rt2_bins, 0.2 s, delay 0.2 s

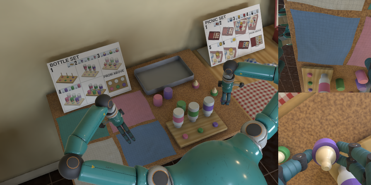R 436 -363 89, 0 -1 -100, -85 52 0, 32, tips 0 -25 145, 12 26 146, -12 23 146. L 435 219 192, -1 -31 -95, 100 -1 0, 126, tips 0 75 145, 12 -74 147, -12 -74 147. Base. Camera -443 486 1405, 63 -26 -73, -43 -90 -6

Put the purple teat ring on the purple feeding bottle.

0 111 140 132 128 130 106 219 128 128 128 128 128 128 128 128 128 128 128 128 128 128 128 0 128 128 128 128 128 128 128 128 128 128 128 128
